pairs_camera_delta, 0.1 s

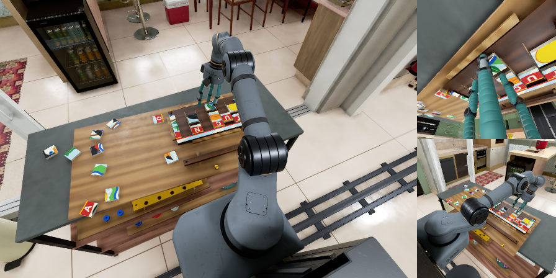R -7 -180 990, -21 69 69, 93 -9 37, 66. Base. Camera 767, 0 -57 -82

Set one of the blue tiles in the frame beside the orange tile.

position x=+4 y=+8 z=-8 rotation rx=-2.2 ry=+0.6 rz=-0.5
